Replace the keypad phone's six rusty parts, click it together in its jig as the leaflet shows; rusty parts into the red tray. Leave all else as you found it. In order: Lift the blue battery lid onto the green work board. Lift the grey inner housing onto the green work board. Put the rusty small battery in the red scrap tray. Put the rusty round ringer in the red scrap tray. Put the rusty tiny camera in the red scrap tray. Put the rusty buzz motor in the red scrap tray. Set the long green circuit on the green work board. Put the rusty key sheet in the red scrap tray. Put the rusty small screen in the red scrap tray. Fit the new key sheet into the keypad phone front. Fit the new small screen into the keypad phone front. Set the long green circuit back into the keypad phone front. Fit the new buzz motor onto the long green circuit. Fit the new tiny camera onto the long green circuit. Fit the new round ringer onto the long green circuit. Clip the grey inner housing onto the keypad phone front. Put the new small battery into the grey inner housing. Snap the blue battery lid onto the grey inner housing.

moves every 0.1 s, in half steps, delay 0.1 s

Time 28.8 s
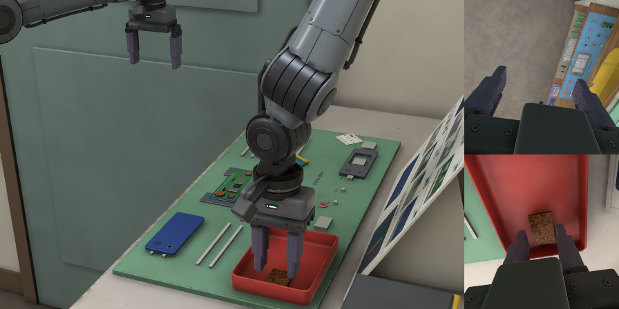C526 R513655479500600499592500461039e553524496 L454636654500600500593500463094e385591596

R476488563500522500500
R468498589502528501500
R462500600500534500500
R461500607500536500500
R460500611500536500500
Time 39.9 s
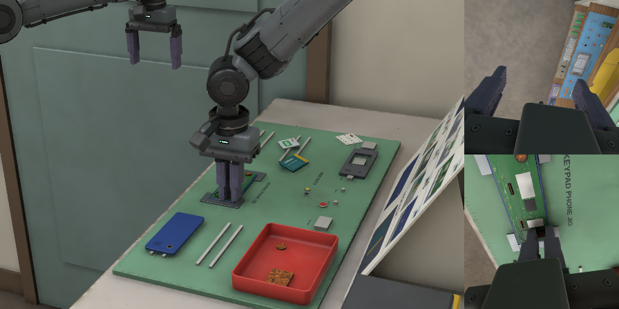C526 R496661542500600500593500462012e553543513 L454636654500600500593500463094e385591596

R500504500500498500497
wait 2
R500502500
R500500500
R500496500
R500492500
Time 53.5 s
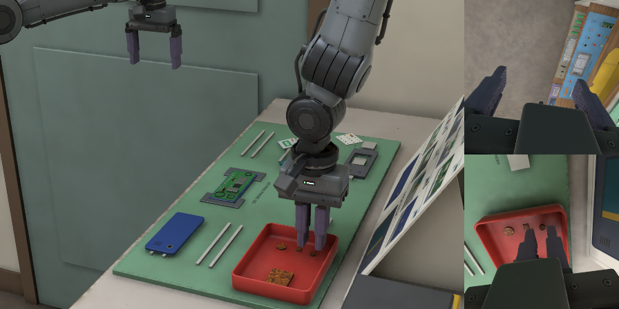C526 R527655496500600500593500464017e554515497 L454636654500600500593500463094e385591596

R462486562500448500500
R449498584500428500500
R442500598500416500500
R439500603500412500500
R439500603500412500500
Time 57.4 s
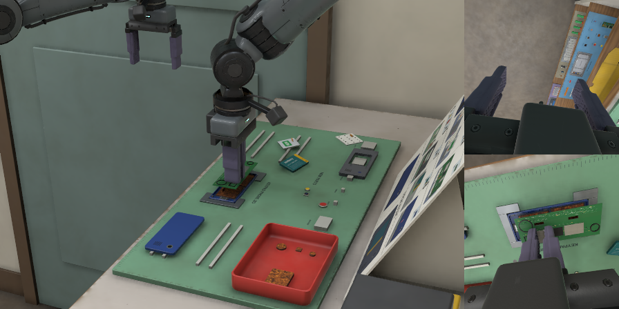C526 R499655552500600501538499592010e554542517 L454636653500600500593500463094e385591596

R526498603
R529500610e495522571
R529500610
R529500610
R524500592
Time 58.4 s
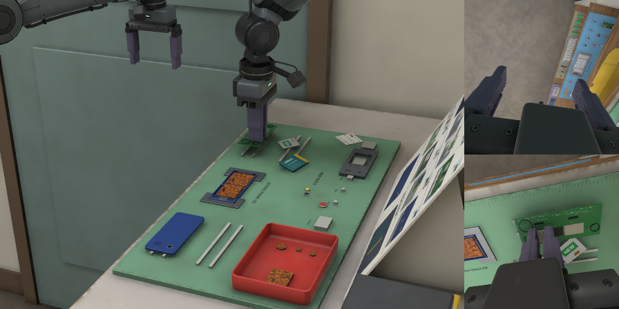C526 R510656594500600500538500592010e551550543 L454636654500600500593500463094e385591596

R500506500
hold
hold
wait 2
R500504500
R502508501500502500500
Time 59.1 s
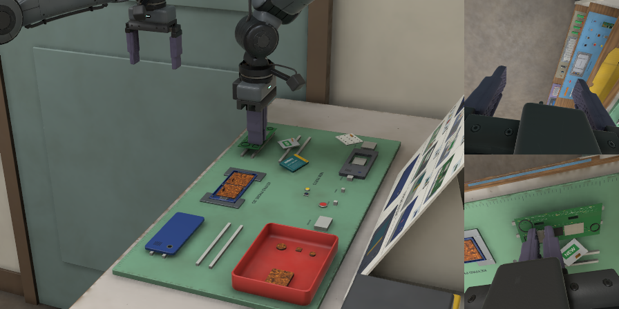C526 R510657594500600501538499592010e550551543 L454636654500600500593500463094e385591596

R500510500
R500508500
R500508500
R500508500
hold
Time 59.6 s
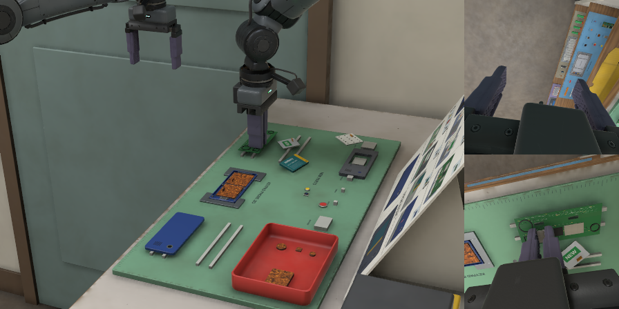C526 R510660594500600501539499592010e550552543 L454636654500600500593500463094e385591596

R500502500
hold
hold
R500500500500500500506
hold
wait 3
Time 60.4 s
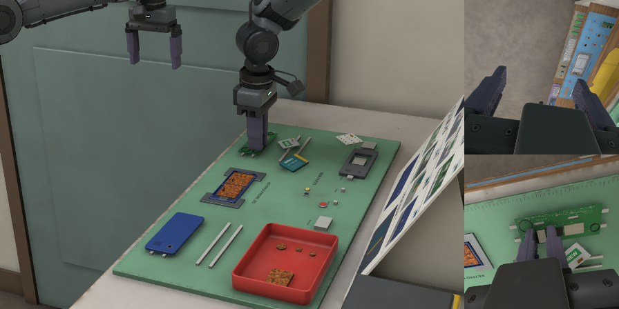C526 R510660594500600501539499592016e549552543 L454636654500600500593500463094e385591596

hold
R500494500
R498484499500502500500
R497478491500514500500
R493476475500532500500
R486482457500556500500
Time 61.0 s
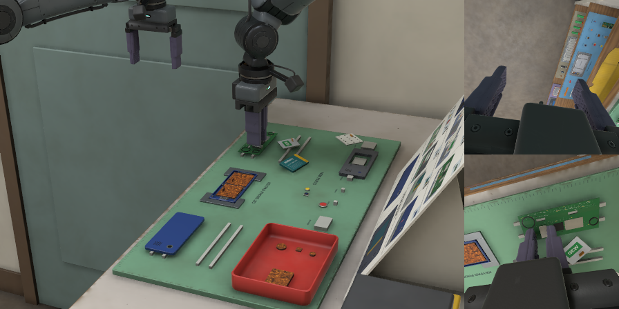C526 R509657593500600501546499589016e550551542 L454636654500600500593500463094e385591596

R480492445500578500500e506494463
R478500434499590502500
R474500431499594502500
R475500430500596500500
R476500433500596500500
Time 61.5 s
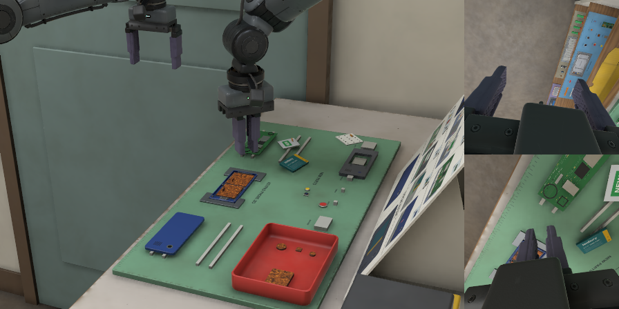C526 R503655576500600500595500530016e551550531 L454636654500600500593500463094e385591596

R477500438500588500500
R480500448500574500500
R487504462500552500500
R494512481500528500500
R499514494500510500500
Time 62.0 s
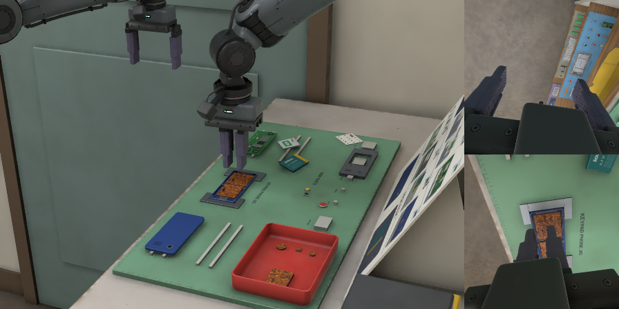C526 R498656562501600500593500463016e551549520 L454636653500600500593500463094e385591596

R500512500e501500506
R500508500
R500504500
hold
hold
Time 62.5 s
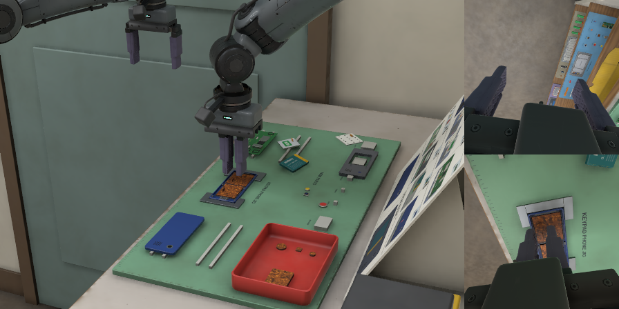C526 R498658562500600500592500461016e551550520 L454636654500600500593500463094e385591596

hold
R500504500500500500491
R500508500
hold
hold
R500502500
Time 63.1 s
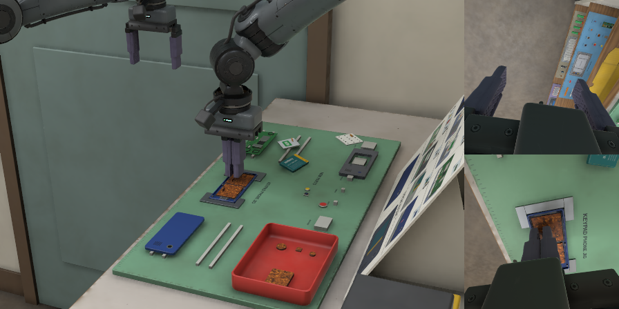C526 R498659562501600500592500462004e551550520 L454636654500600500593500463094e385591596

R500506500
R500510500
R500510500
R500506500
hold
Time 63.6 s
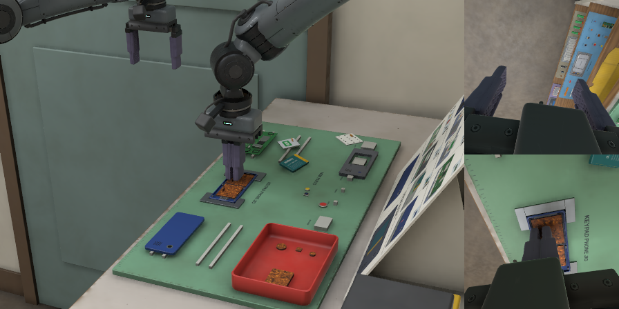C526 R498661562500600500592500462004e550551520 L454636654500600500593500463094e385591596

hold
R500500500500500500497
hold
hold
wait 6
R500496500
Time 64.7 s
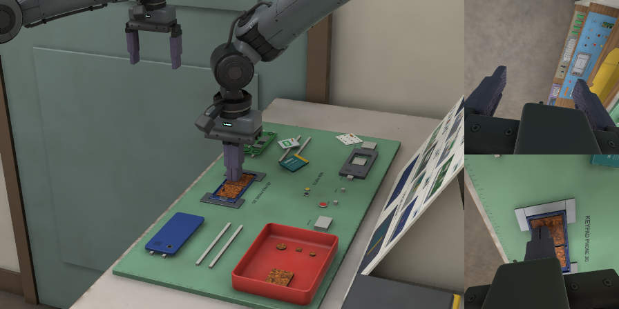C526 R498661562500600500592500462000e550551520 L454636654500600500593500463094e385591596

R500492500
R501484498
R503476492
R508466474
R518460449
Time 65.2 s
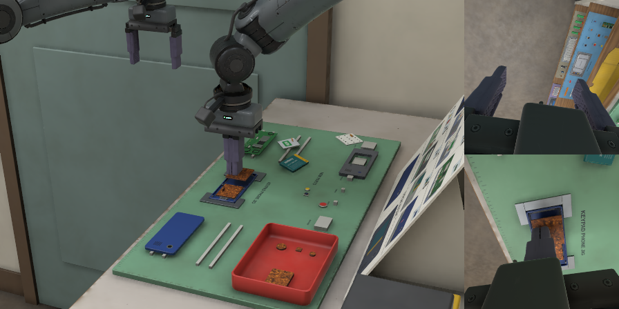C526 R498657560500600500592500462000e551549519 L454636654500600500593500463094e385591596

R528472417
R536490394
R539500384
R539500384
R539500384
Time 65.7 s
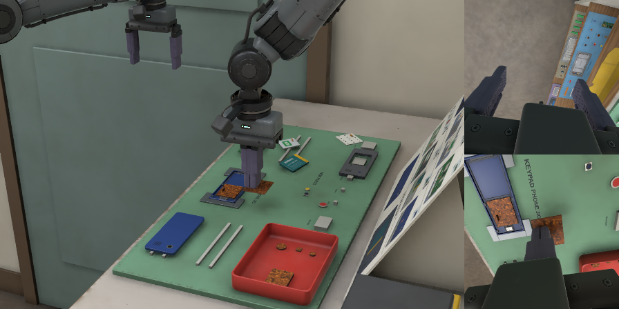C526 R507652534500600500592499461000e555530505 L454636653500600500593500463094e385591596

R540500382
R540500382
R541500385
R537500390
R532500401
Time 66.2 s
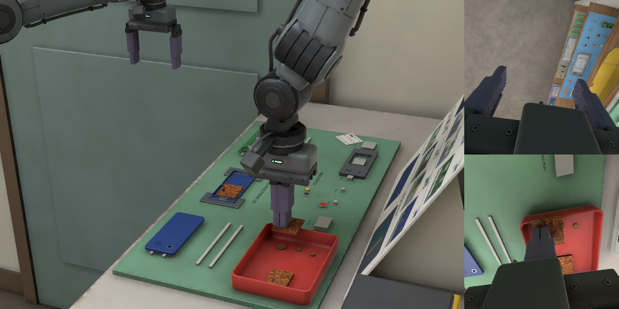C526 R518652502500600500592500462000e554515498 L454636654500600500593500463094e385591596

R523500431
R514500461
R506502485
hold
R497504501
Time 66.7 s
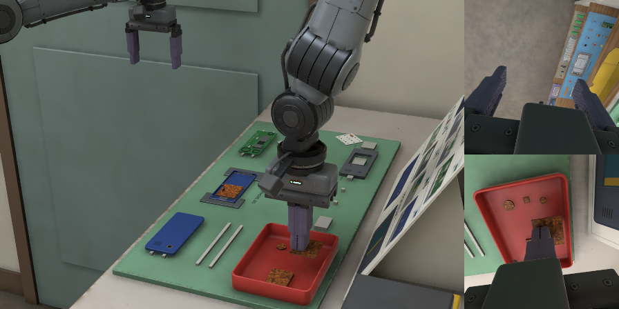C526 R522652488500600500592500462000e554514497 L454636654500600500593500463094e385591596

R500504500
hold
hold
hold
R500512500
R500526500
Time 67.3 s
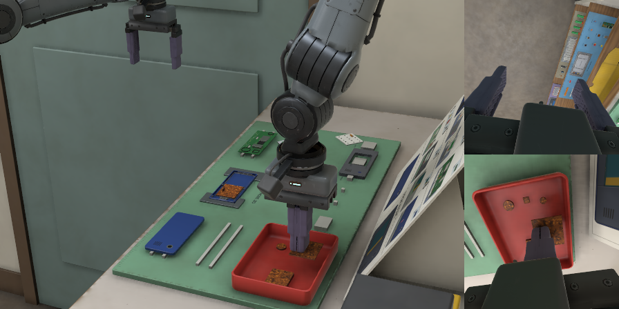C526 R522653488500600500592500462000e554514497 L454636654500600500593500463094e385591596

R499530502
R499528502
R500522500
R500514500
hold
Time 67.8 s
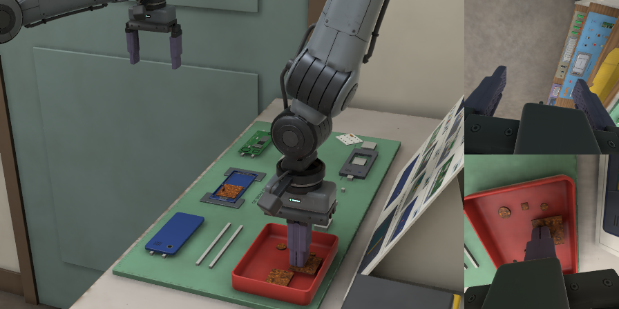C526 R522660488500600500592500462000e553521497 L454636654500600500593500463094e385591596

hold
hold
R500500500500500500507
hold
hold
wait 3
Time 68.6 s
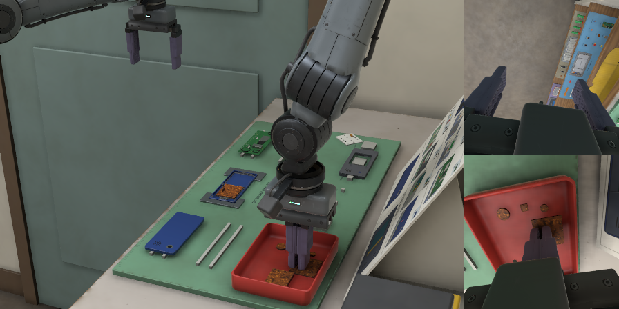C526 R522660488500600500592500462004e553522497 L454636654500600500593500463094e385591596

R500494500
R500482500
R498470503
R495460511
R483464535
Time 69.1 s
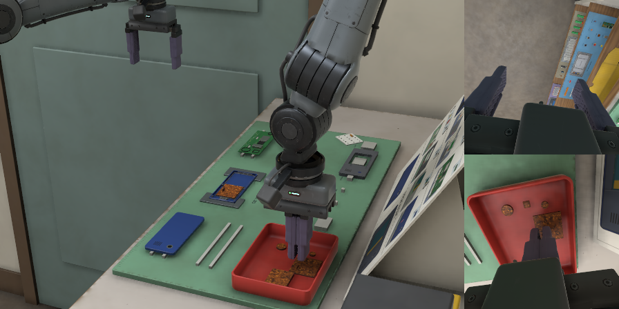C526 R522656489500600500592500461004e554518497 L454636654500600500593500463094e385591596

R469482566
R457498594
R450502609
R449500613
R448500615
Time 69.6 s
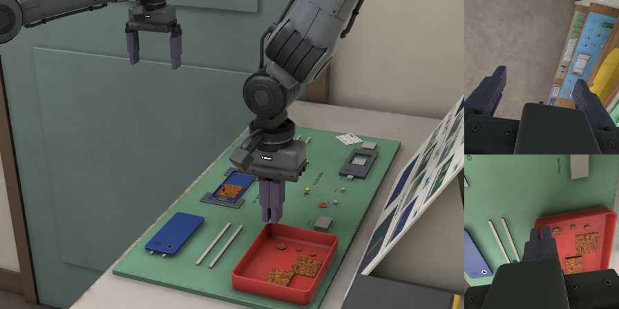C526 R512652511500600500592500462004e554517498 L454636654500600500593500463094e385591596

R447500616
R447500616499500502500
R450500609e496580551
R455502598
R466510574
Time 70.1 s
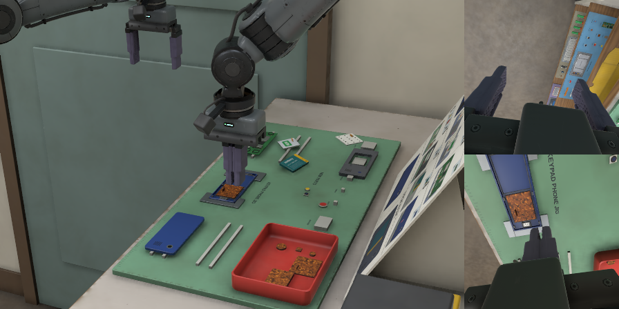C526 R497652543500600500592500462004e554535506 L454636654500600500593500463094e385591596

R481524542
R491528516
R498522503
R501514498
hold
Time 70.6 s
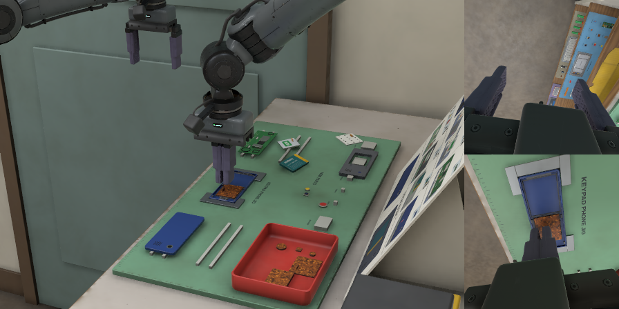C526 R494657551500600500592500462004e551547515 L454636654500600500593500463094e385591596

hold
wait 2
R500504500
R500508500
R498508499
R498506499
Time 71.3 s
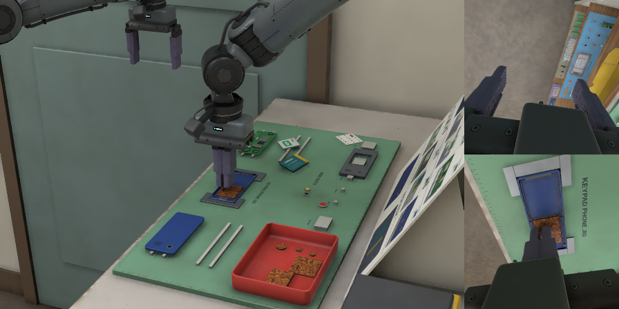C526 R494659551500600500592500462004e551548515 L454636654500600500593500463094e385591596

R500508500
R502510501
hold
R500502500
hold
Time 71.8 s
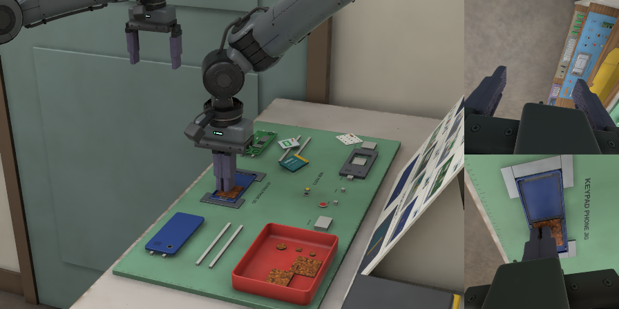C526 R494661551500600500592500462004e550549515 L454636654500600500593500463094e385591596

hold
R500500500500500500497
hold
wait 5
R500496500
R500492500
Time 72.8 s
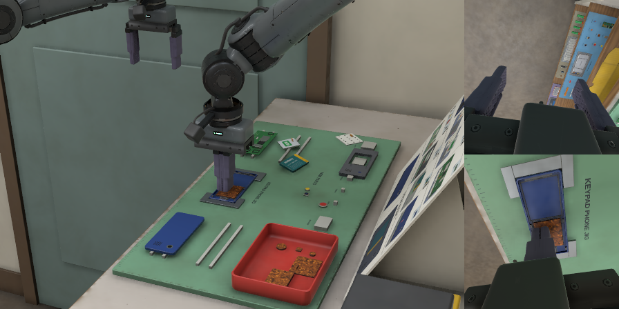C526 R494661551500600500592500462000e550549515 L454636654500600500593500463094e385591596

R500486500
R502478494
R507466476
R516460453
R526474420
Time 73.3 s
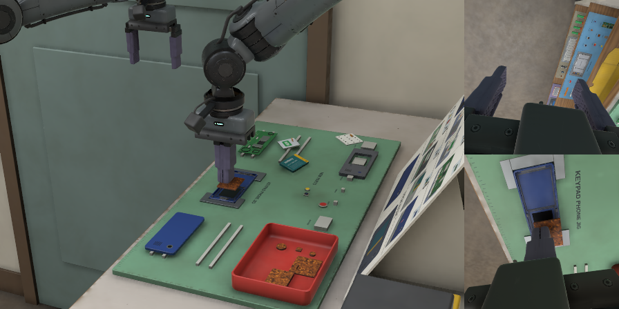C526 R495654547500600500592500462000e552545513 L454636654500600500593500463094e385591596

R533492399
R535498388
R538500385
R538500385
R537500387
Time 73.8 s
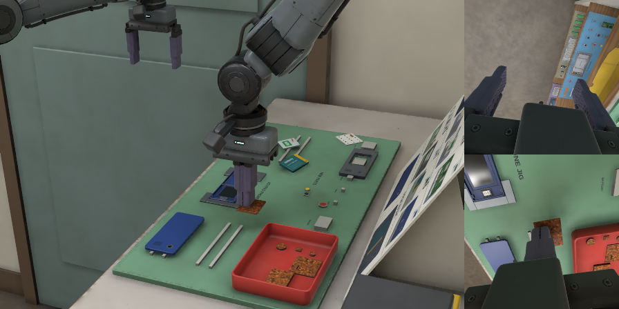C526 R504652519500600499592500462000e554525500 L454636654500600500593500463094e385591596

R535500393
R531500405
R521500434
R511500464
R505500486
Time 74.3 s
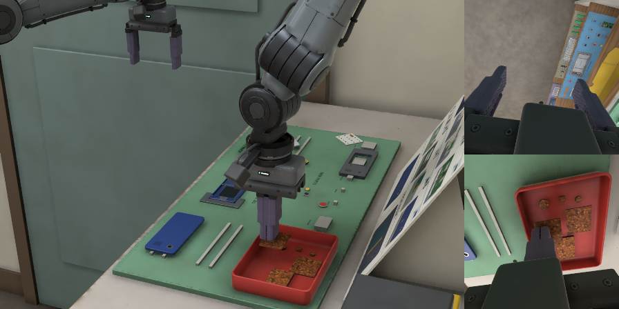C526 R512652494500600500592500462000e554518497 L454636653500600500593500463094e385591596

R501502496
hold
R500502500
hold
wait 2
R500512500
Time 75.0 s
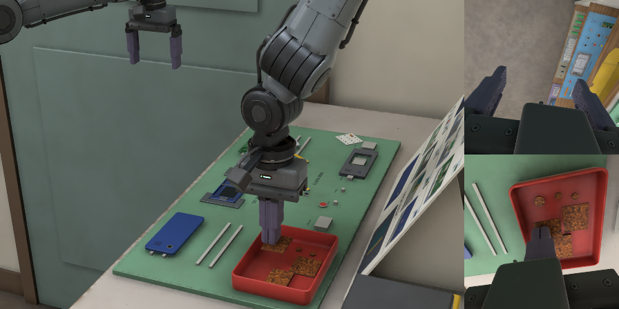C526 R512652493500600500592500462000e554518497 L454636654500600500593500463094e385591596

R500526500
R499530502
R499528502
R500520500
R500514500
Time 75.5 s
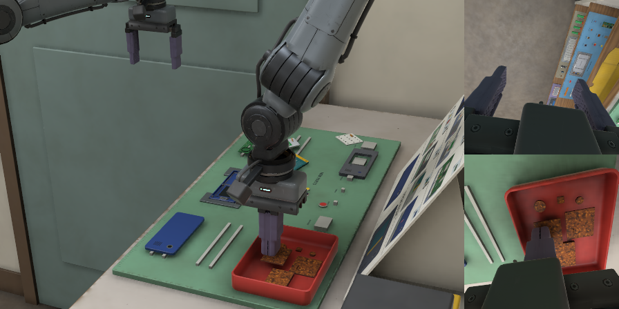C526 R512658493500600500592500462000e553524497 L454636654500600500593500463094e385591596

hold
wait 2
R501500498
hold
R502500497
hold
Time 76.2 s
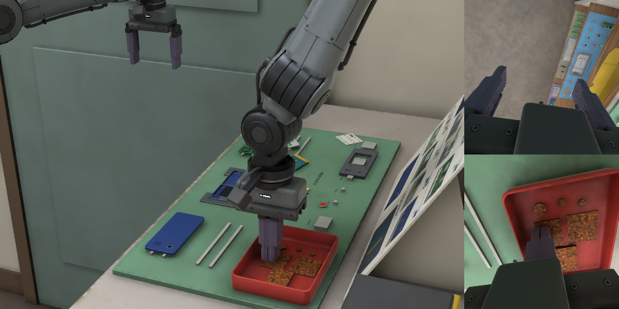C526 R512660493500600500592500462000e553525497 L454636654500600500593500463094e385591596

hold
hold
R500500500500500500508
hold
hold
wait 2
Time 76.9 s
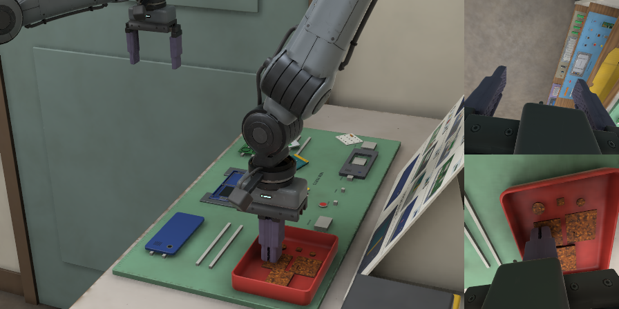C526 R512660493500600500592500462006e553525497 L454636654500600500593500463094e385591596

hold
R500494500
R500482500
R502470504
R504462512500498500500
R514466536501492498500
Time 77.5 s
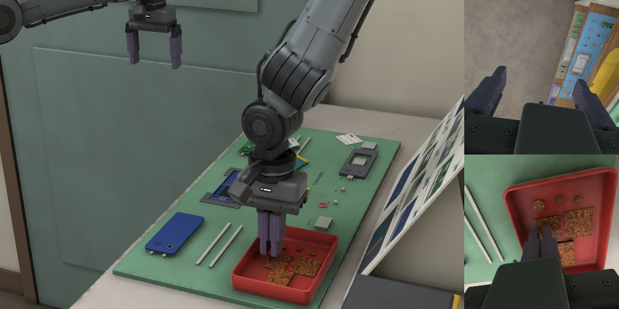C526 R512656493500600500592500462006e553522497 L454636654500600500593500463094e385591596

R528484568501486498500
R540496593502482501500
R544500608502480501500
R548500613500478500500
R547500615500478500500
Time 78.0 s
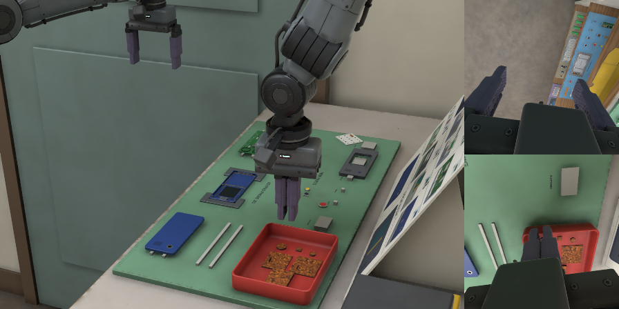C526 R521652513500600501597500474006e555514499 L454636654500600500593500463094e385591596

R549500616500478500500
R549500616498478499500
R547500615498476499500
R547500615500476500500
R548500613500478500500e505548542
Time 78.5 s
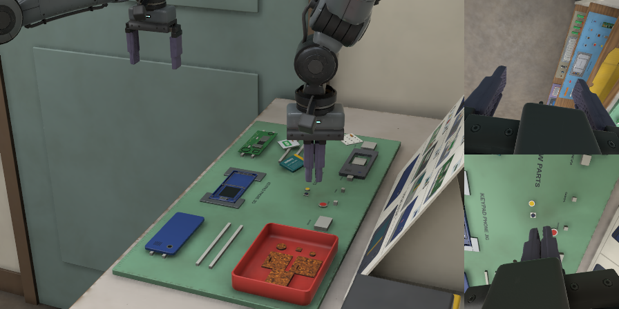C526 R534652545501600501600499496006e556522504 L454636654500600500593500463094e385591596

R548500613499478497500
R549500616499478497500
R546502614500478500500
R547500615500478500500
R550500614501478498500
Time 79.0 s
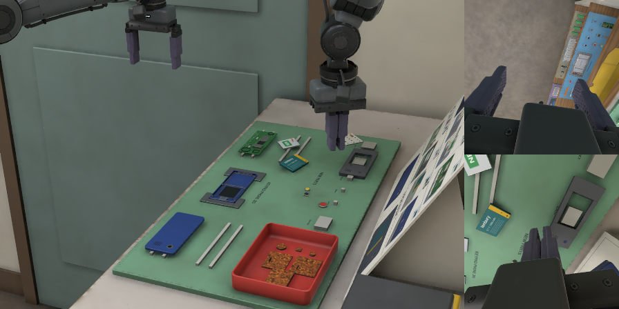C526 R546652574501600501599499516006e556536518 L454636654500600500593500463094e385591596

R546500609501478498500e490534585
R538502597499480497500
R529508574499486497500
R517520539500492500500
R508524513
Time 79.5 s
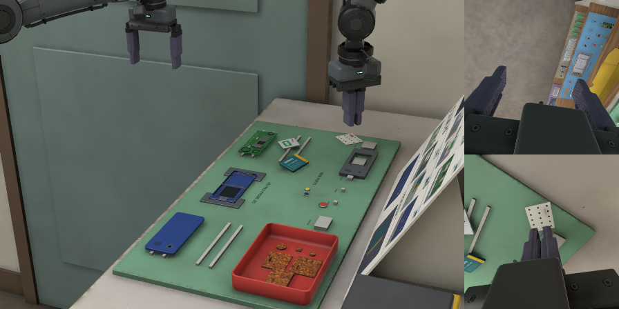C526 R559653604501600501593498536006e553546540 L454636654500600500593500463094e385591596

R502520504
R500512500
R500504500
hold
hold
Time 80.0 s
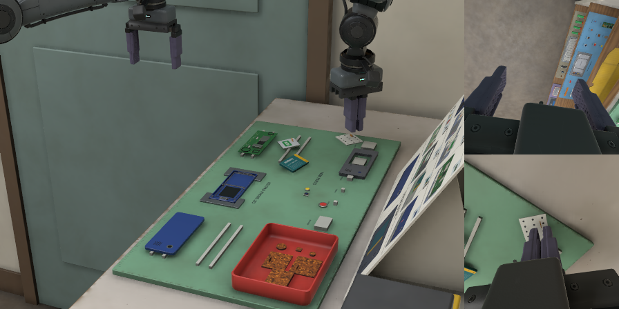C526 R560657606501600501593499537006e551548543 L454636654500600500593500463094e385591596

hold
hold
hold
R499500502
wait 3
R500510500497498501500
R497518501496498502500
